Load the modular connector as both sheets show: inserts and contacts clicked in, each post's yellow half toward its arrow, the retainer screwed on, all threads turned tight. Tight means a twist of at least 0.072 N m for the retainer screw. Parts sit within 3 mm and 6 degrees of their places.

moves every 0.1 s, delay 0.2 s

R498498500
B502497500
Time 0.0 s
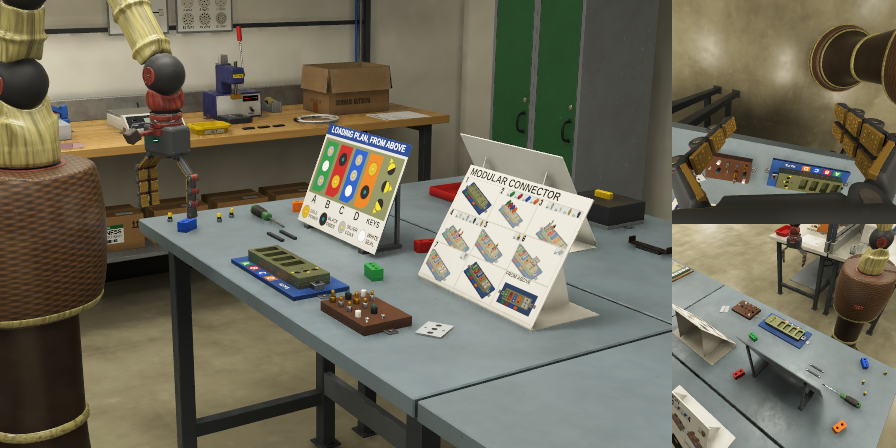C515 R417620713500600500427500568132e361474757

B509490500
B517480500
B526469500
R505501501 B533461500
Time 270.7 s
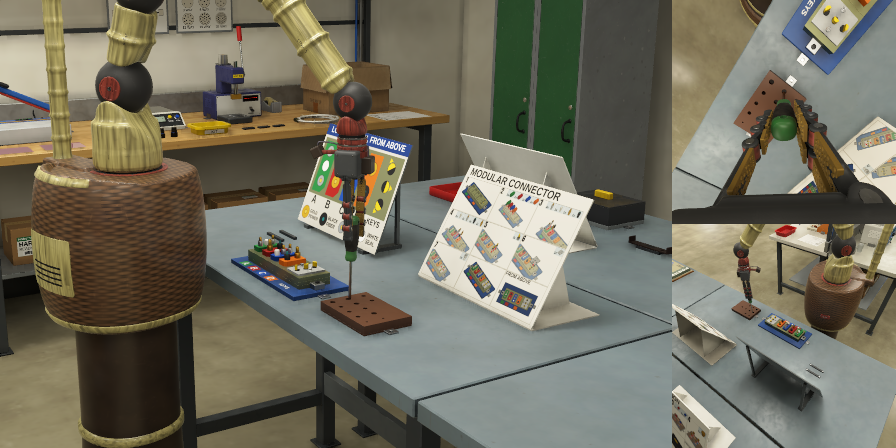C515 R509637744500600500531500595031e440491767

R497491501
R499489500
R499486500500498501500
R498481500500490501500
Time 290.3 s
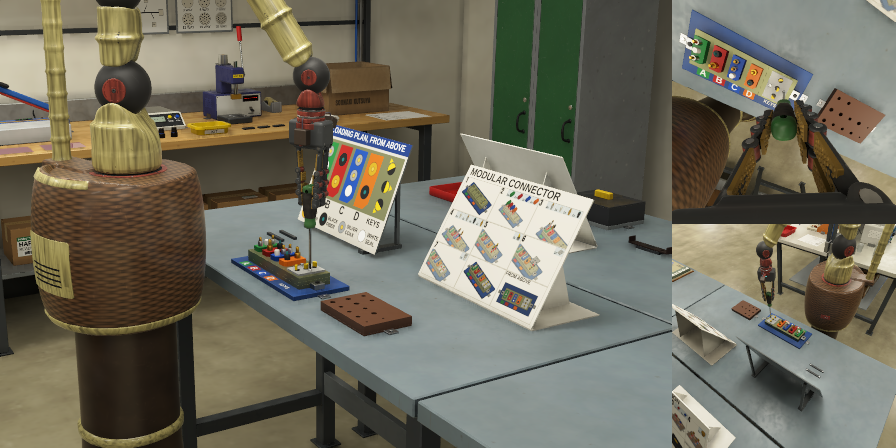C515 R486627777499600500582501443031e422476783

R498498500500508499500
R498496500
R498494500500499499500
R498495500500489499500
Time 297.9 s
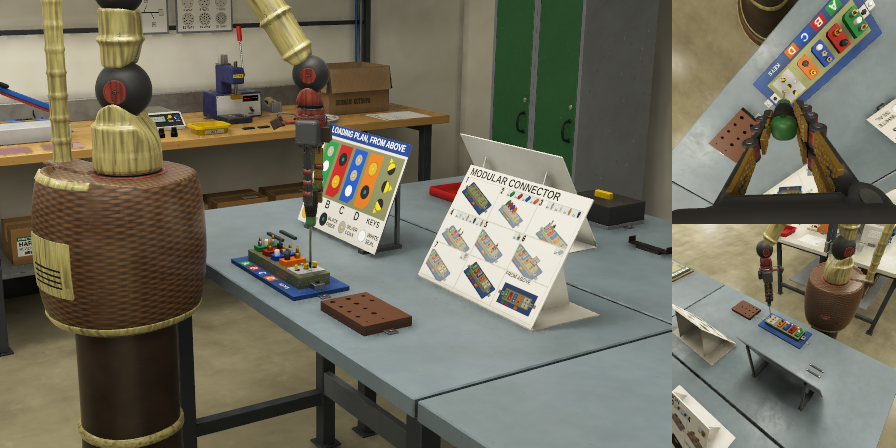C515 R486626777500600500507500600031e421475783

R499498500500440500500
R499498500500440499500
R498498500501440500500
R498498500501440500500
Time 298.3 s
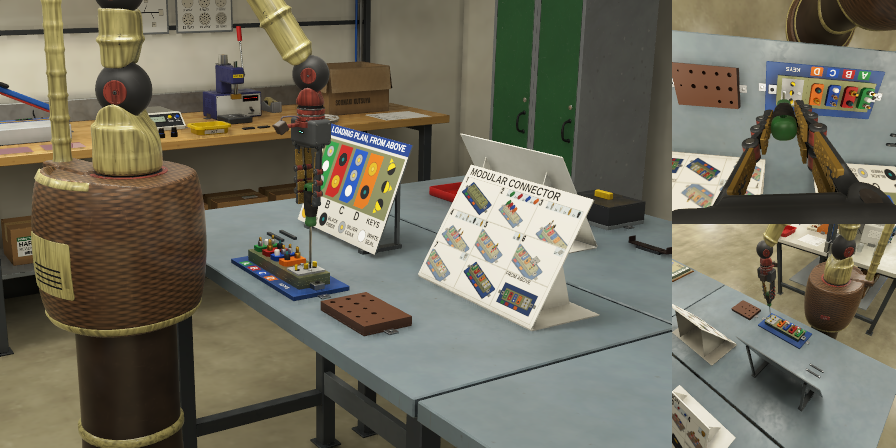C515 R486626777500600500429500571031e421475784

R498498500500440500500
R499498500500440500500
R498498501500442500500
R498498501501452500500
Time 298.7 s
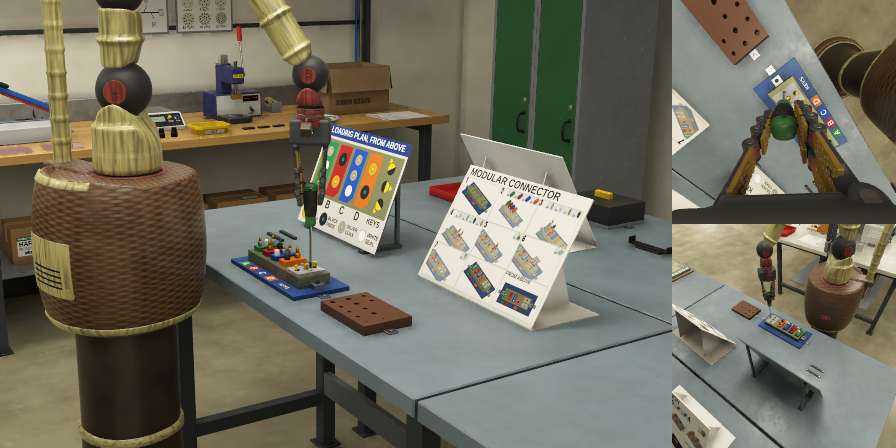C515 R486626777500600500400500492031e421475783

R498499500500465499500
R498500499500481500500
R498502500500493500500
R499503500
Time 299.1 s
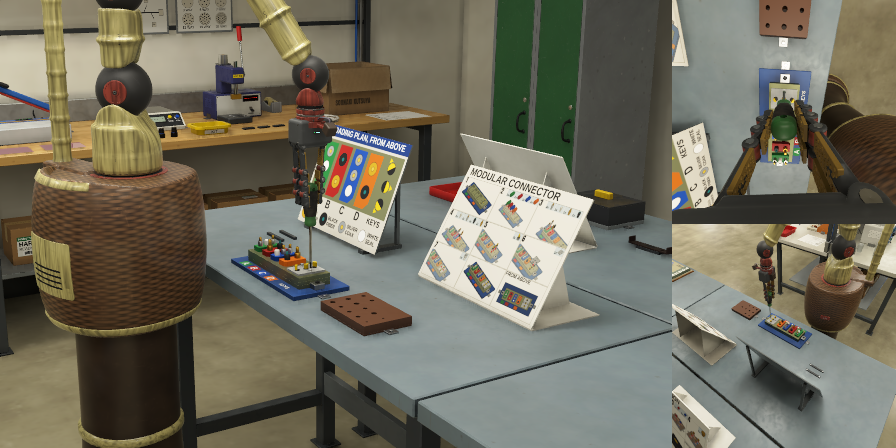C515 R486627777500600500423500436031e421475784

R499503500
R498502500
hold
hold
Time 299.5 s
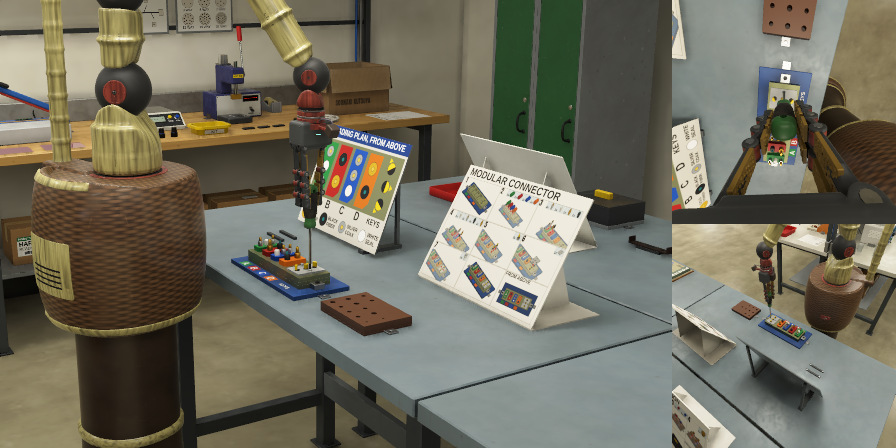C515 R486628777499600500425499434031e422476783

hold
R499502500500512499500
R499502500500526499500
R498502500500542499500
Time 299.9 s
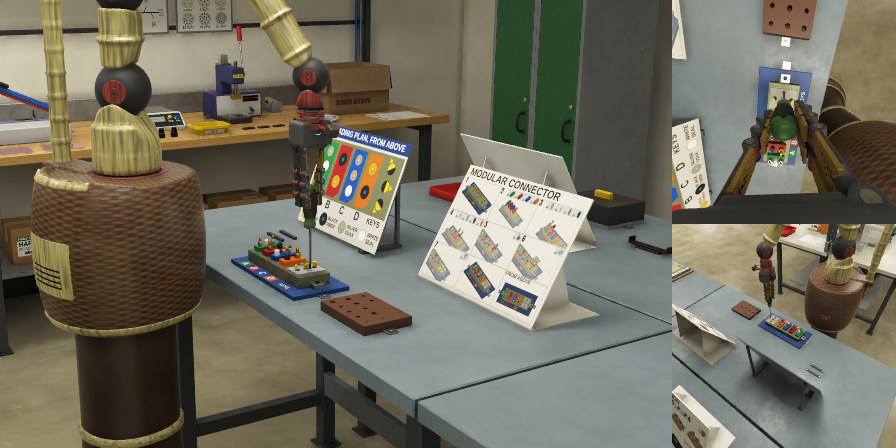C515 R486628777499600500424499435031e422476783

R498502500500553499500
R498503500500559499500
R499503500500561499500
R498503500500561499500
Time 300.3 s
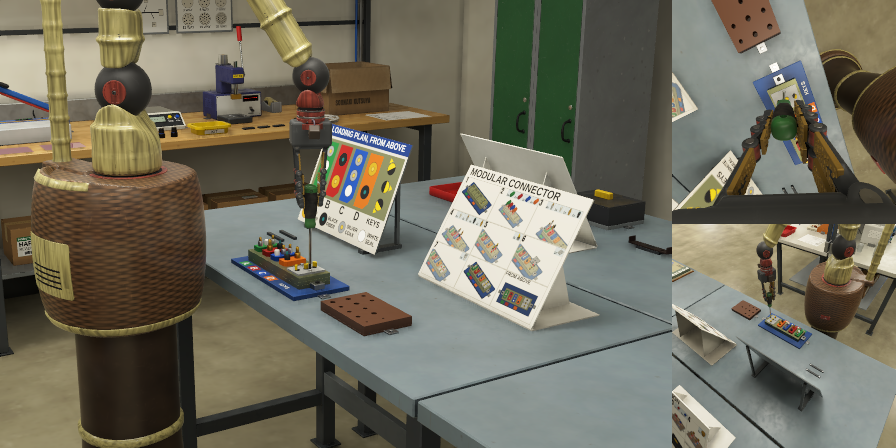C515 R486628777499600500400499491031e422476783

R498503500500561499500
R498503500500561499500
R498503500500561499500
R498503500500561499500
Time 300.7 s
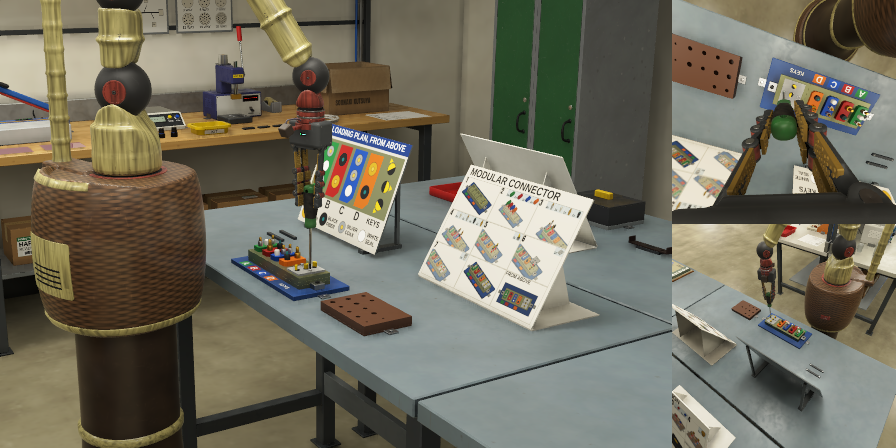C515 R486628777500600500428500570031e422476783

R498503500500561499500
R498503500500561499500
R498503500500561499500
R498503500500561499500
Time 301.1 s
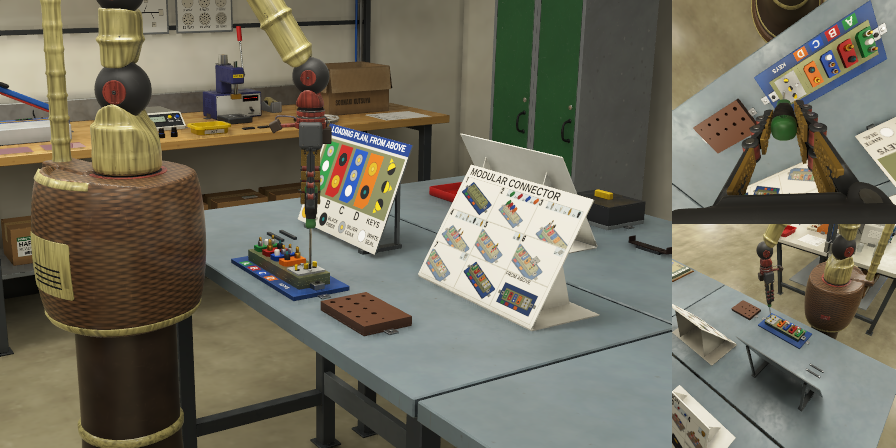C515 R486628777500600500506500600031e422476783

R498503500500561499500
R498503500500561499500
R498503500500561499500
R498503500500561499500
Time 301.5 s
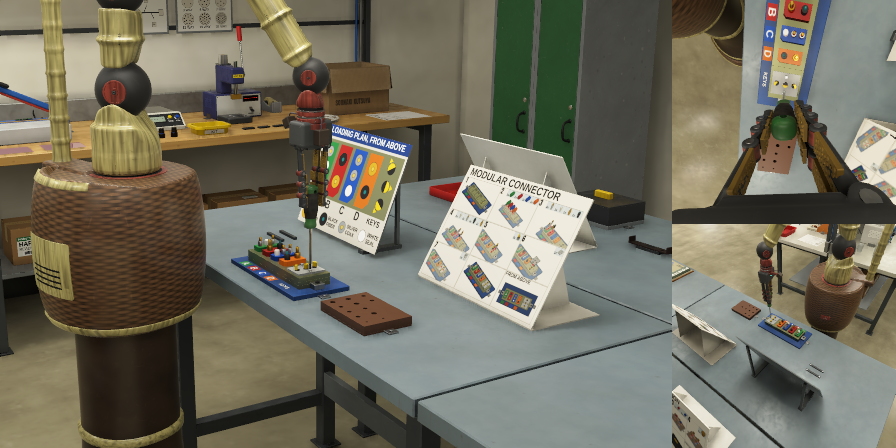C515 R486628777500600500579500561031e422476783

R498503500500561499500
R498503500500561499500
R498503500499559499500
R498503500500549499500
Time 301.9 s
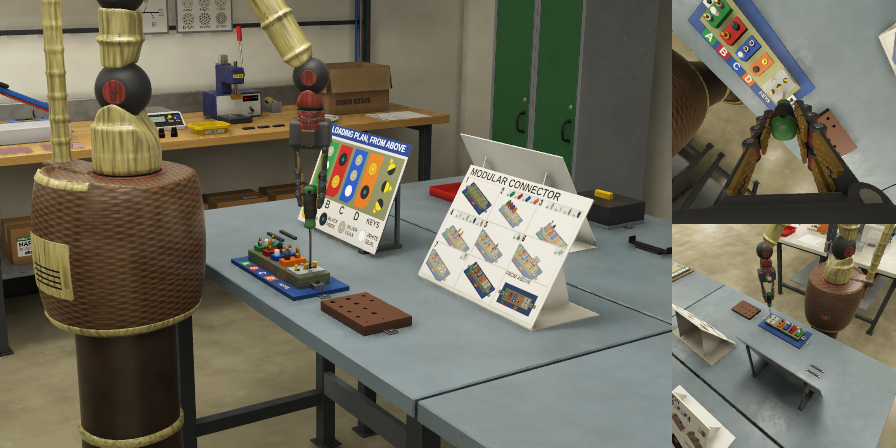C515 R486628777499600500598501480031e422476783

R498502500500536499500
R498501500500520499500
R498498500
R498496500500502499500
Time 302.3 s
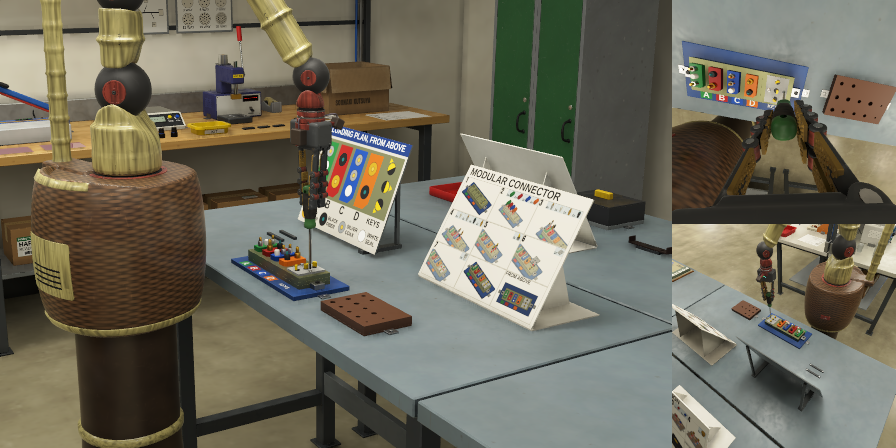C515 R486628777499600500568500427031e422476783

R498495500500499499500
R498495500500489500500
R498497500500475500500
R499498500500459500500
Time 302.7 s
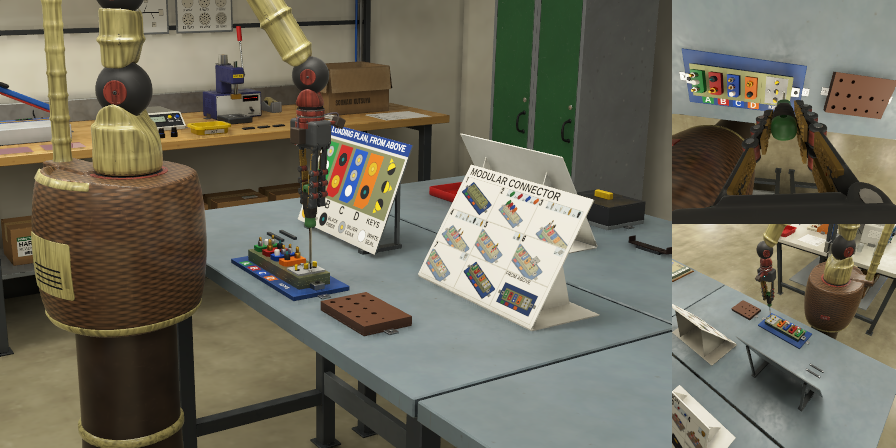C515 R486627777500600500568500426031e421475783

R499498500500448500500
R498498500500442500500
R498498500501440500500
R498498500501440500500
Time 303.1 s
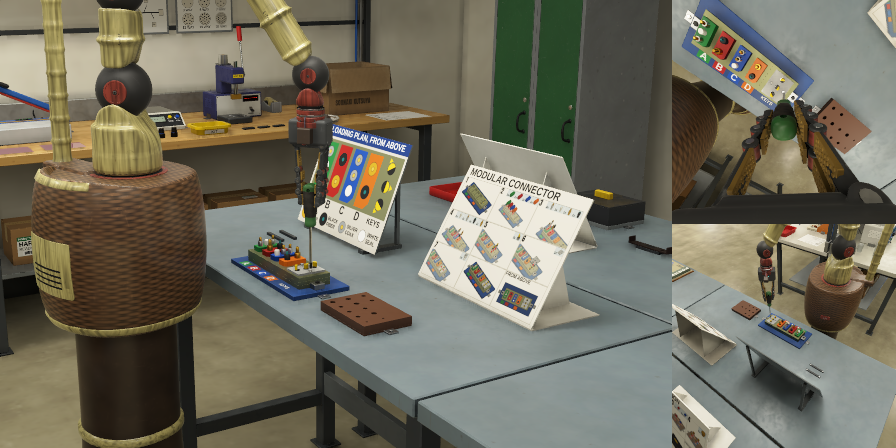C515 R486627777500600500598500479031e421475784

R498498500500441500500
R498498500500440500500
R499498500500440500500
R499498500500440500500
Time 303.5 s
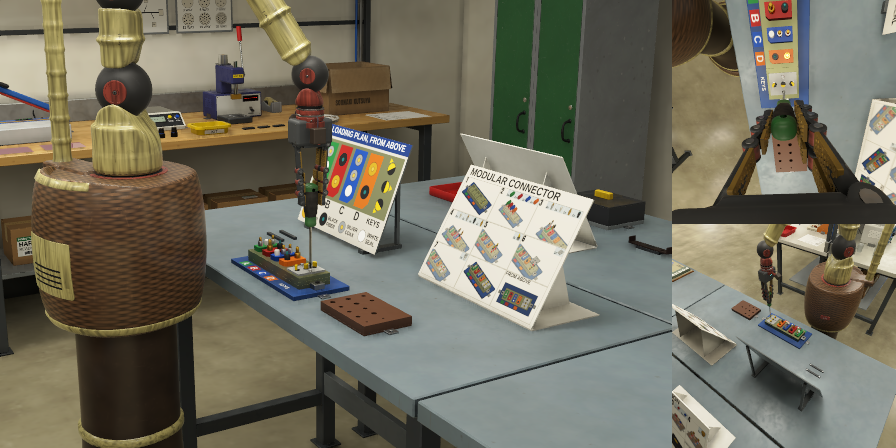C515 R486627777500600500580500560031e421475783

R499499500500440500500
R498499500501440500500
R498498500501440500500
R498498499500440500500
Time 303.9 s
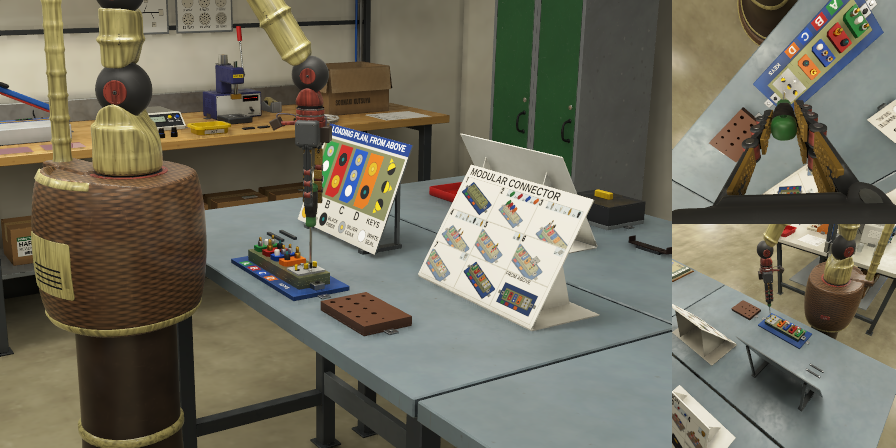C515 R486627777500600500507500600031e421475784

R498498499500440500500
R498498500500440500500
R499498500500441500500
R499498500500441500500
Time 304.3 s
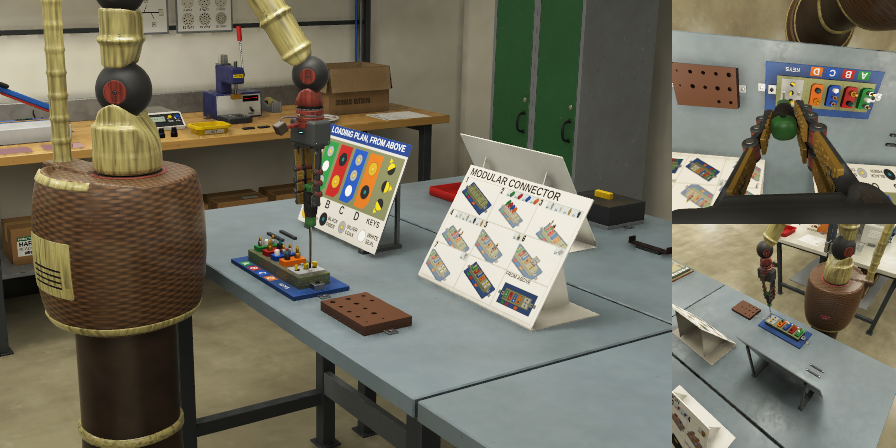C515 R486627777500600500429500571031e421475783

R499498500500440500500
R498498500501440500500
R498499500501442500500
R498499500501452499500
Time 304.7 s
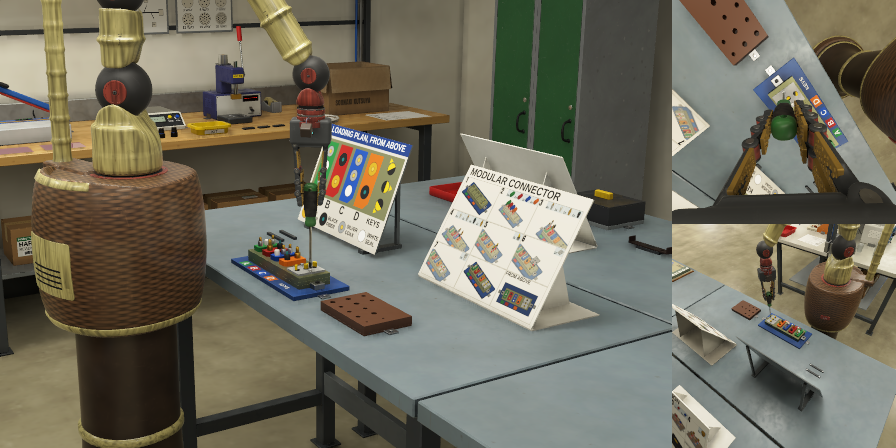C515 R486627777500600500400500493031e421475783

R498499500500465499500
R498500500500481500500
R499502500500493500500
R499503500
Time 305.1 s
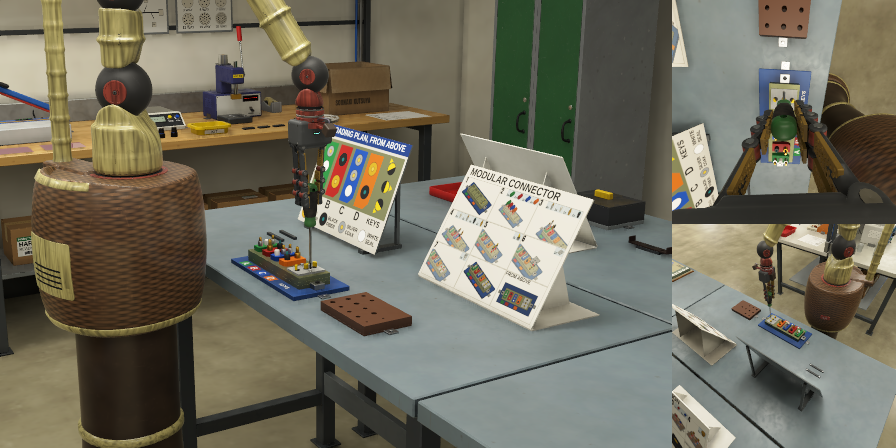C515 R485627777500600500423500437031e421475783

R499503500
R498503500500500499500
hold
hold
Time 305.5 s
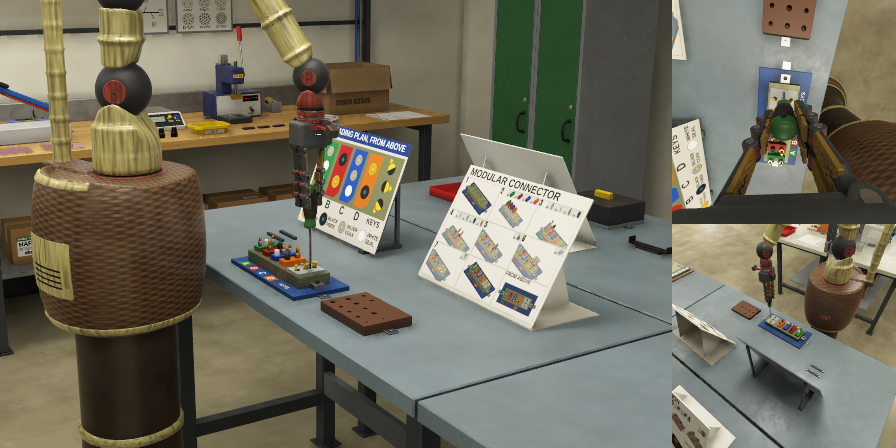C515 R486628777499600500424500434031e423475783

hold
R499502500500512500500
R499502500500526499500
R498502500500542499500
R498502500500553499500
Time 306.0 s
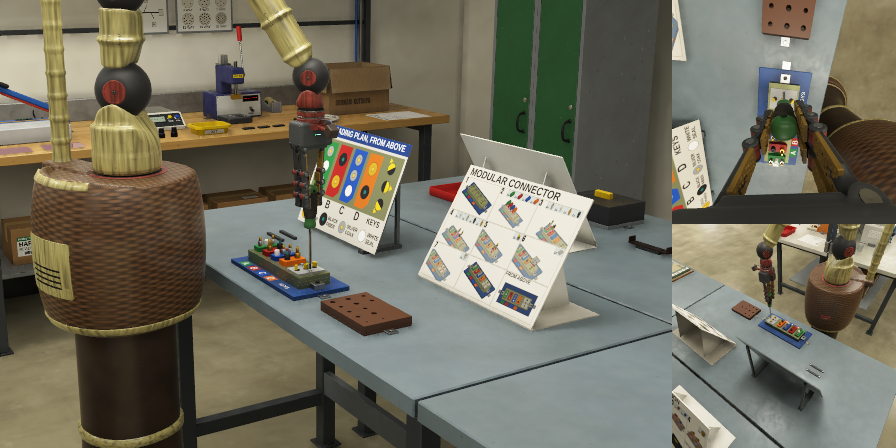C515 R486628777499600500421499438031e423475783

R498502500500559499500
R498502500500561499500
R498502500500561499500
R498502500500561499500
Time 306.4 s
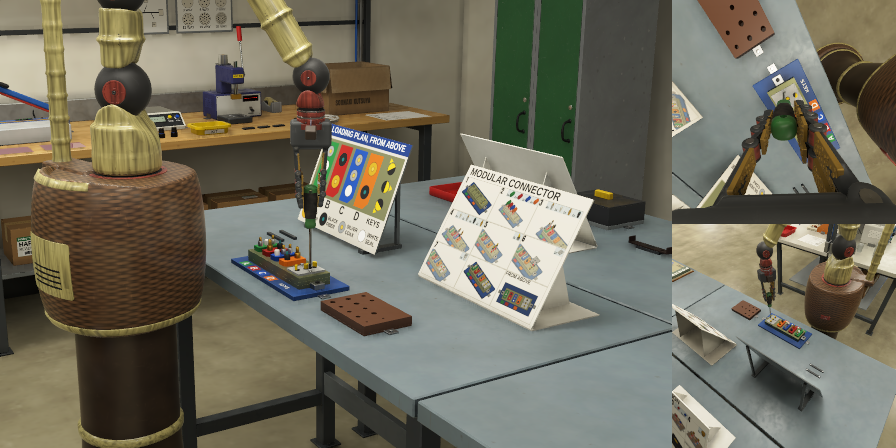C515 R486628777499600500400499502031e423475783

R498502500500561499500
R498502500500562499500
R498502500500561499500
R498502500500561499500
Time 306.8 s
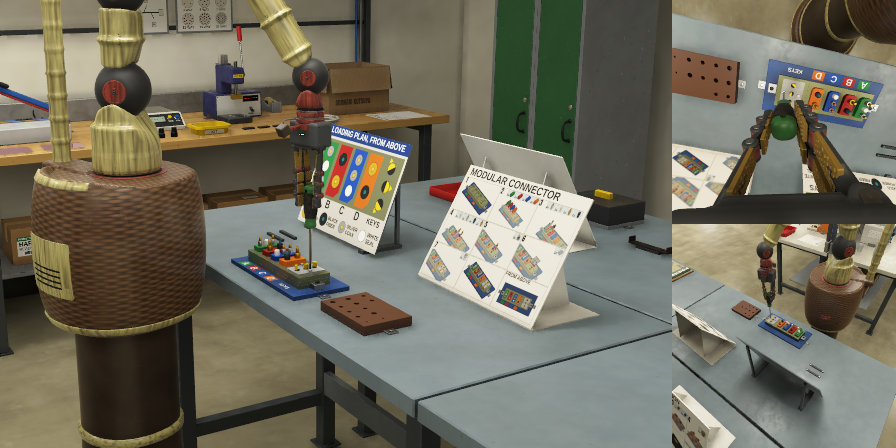C515 R486628777500600500436500577031e423475783

R498502500500561499500
R498502500500561499500
R498502500500561499500
R498502500500561499500
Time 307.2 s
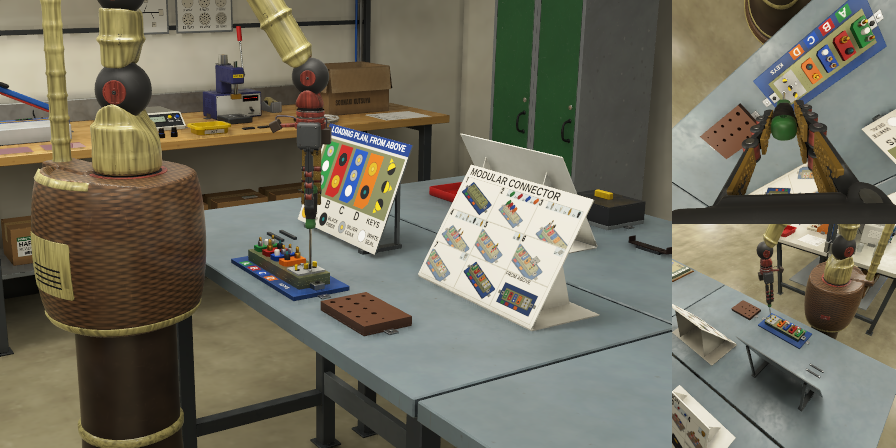C515 R486628777500600500517500599031e423475783

R498502501500561499500
R498502501499561499500
R499502500500561499500
R499502500500561499500
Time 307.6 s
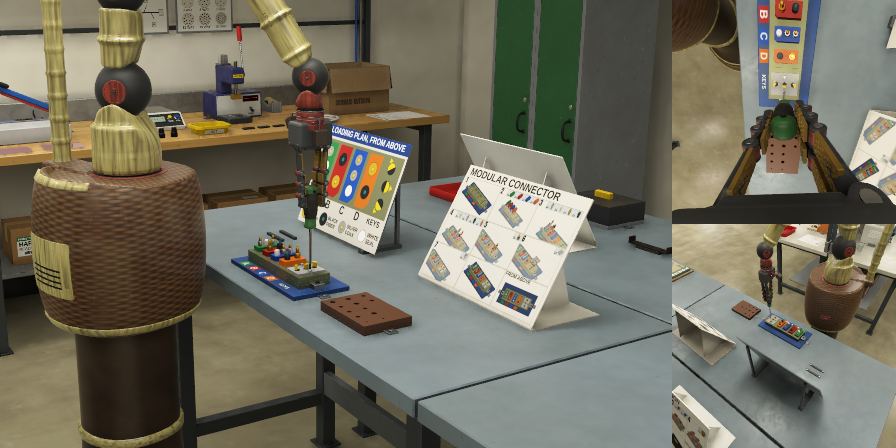C515 R486628777500600500586500552031e423475783

R498502500500562499500
R498502500500560499500
R498502500500549499500
R498502500500536499500
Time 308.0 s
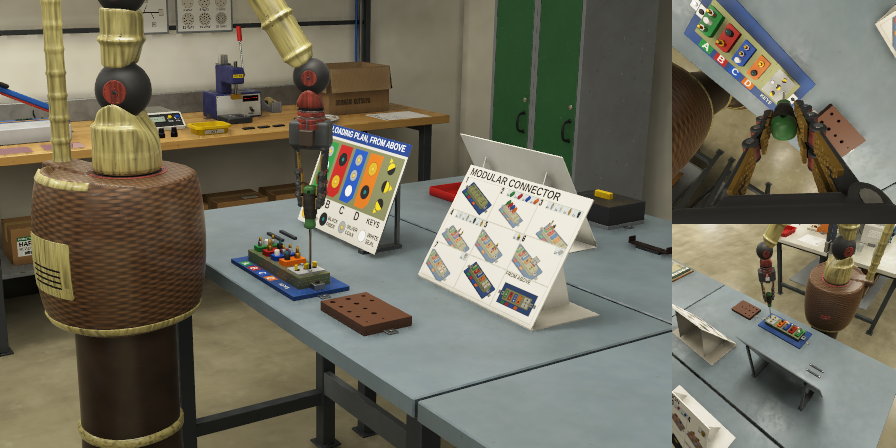C515 R486628777499600500595501469031e423475783

R498500501500520499500
R498498500500508499500
R498496500
R499494500500499499500
